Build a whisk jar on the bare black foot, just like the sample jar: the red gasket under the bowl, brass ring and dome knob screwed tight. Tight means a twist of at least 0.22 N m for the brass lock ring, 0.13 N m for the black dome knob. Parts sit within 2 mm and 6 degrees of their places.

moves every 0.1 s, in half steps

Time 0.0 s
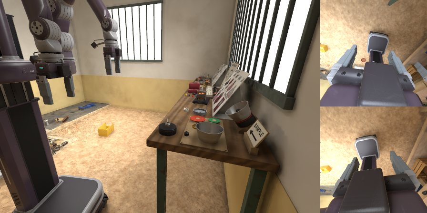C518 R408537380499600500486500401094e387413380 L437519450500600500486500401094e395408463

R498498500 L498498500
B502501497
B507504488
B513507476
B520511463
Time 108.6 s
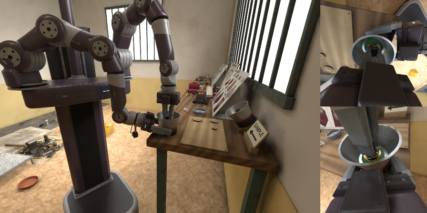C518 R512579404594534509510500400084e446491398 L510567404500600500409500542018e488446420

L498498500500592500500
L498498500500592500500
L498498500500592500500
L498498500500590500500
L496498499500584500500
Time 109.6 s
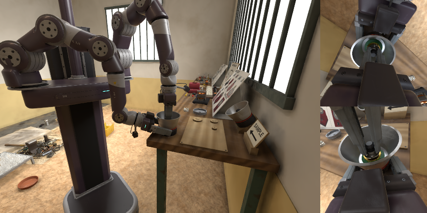C518 R512579404594534509510500400084e446491398 L510567404500600500485500599018e488446420

L498498500500484500510
L496498499500448500500
L496498501500412500500
L498498502500392500500
L498498502500386500500
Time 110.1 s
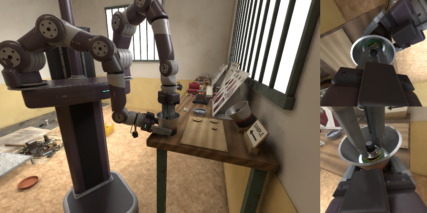C518 R512579404594534509510500400084e446491398 L510567404500600500428500569028e488446420

L498498500500386500500
L496498499500386500500
L496498499500386500500
L498498502500386500500
L498498502500386500500
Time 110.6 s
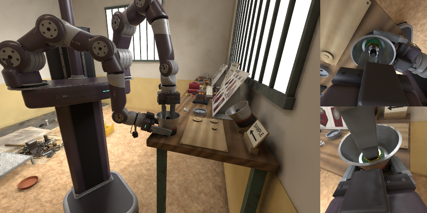C518 R512579404594534509510500400084e446491398 L510567404500600500404500473028e488446420

L498498500500394500481
L498498500500436500500
L498498500500480500500
hold
hold
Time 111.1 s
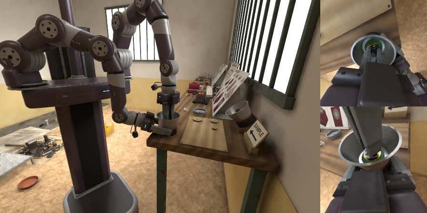C518 R512579404594534509510500400084e446491398 L510567404500600500420500440018e488446420

hold
hold
L498498500500538500500
L498498500500574500500
L498498500500588500500
L498498500500588500500
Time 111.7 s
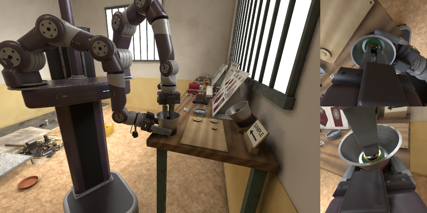C518 R512579404594534509510500400084e446491398 L510567404500600500401500484018e488446420

L498498500500590500500
L498498500500586500500
L498498502500566500500
L498498500500470500500
hold
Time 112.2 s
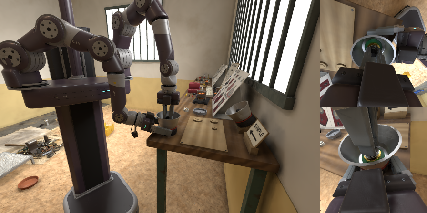C518 R512579404594534509510500401084e446491398 L510567404500600500401500513018e488446420

hold
R498498500500502500500
hold
L498498500500514500500
L498498500500540500500
